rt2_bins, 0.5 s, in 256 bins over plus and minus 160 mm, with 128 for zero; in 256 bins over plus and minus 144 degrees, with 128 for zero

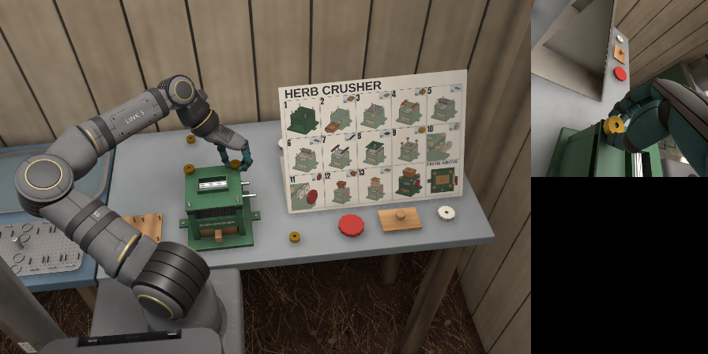R 402 -106 139, 0 0 -100, -40 -92 0, 15, tips 4 24 103, 18 50 105, 3 53 105. Base. Camera -371 -164 956, 66 0 -75, -6 -100 -5

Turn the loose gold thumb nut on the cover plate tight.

0 128 128 128 128 128 115 253 132 129 127 128 128 128 128 128 128 128 128 128
